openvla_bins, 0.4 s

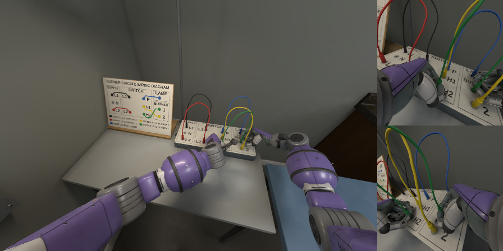R 262 78 657, -79 45 42, -2 -70 72, 0, tips 19 36 106, 18 58 110, 6 45 62, -10 43 55. L 171 96 649, 62 34 71, 43 60 -67, 0, tips 21 -38 104, 18 -59 109, 6 -45 62, -10 -43 55. Base. Head -3 44. Camera 568, 0 -72 -69

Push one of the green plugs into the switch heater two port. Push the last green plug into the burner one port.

128 128 128 128 128 128 1 128 128 128 128 128 128 128 128 128 128 128 128 127 128 128 128 128 128 0 128 128 128 128 128 128 128 128 128 128 128 128 128 128 128 128 128
